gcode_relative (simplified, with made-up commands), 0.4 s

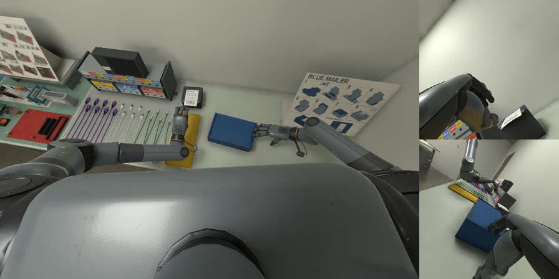R 366 -306 871, 9 27 -96, 47 84 28, 96, tips 17 -11 123, 29 104 124, 6 105 125, -18 104 121. L 508 101 930, 88 -12 -46, -46 6 -89, 23, tips 17 -27 124, 25 -66 125, 6 -66 125, -14 -67 121. Base. Head -3 69. Camera 104 -2 1568, 36 -2 -93, -5 -100 0

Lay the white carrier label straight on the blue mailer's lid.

T1 G91 G1 X0.0 Y0.0 Z0.0 A0.0 B0.0 C0.0 S83.8
T1 M100 (middle) 0.0 -1.6 -0.6
T2 G91 G1 X19.4 Y-4.5 Z-23.2 A0.0 B0.1 C0.6 S21.2
T2 M100 (index) 0.1 1.0 0.0
T2 M100 (ring) -0.5 1.0 0.0
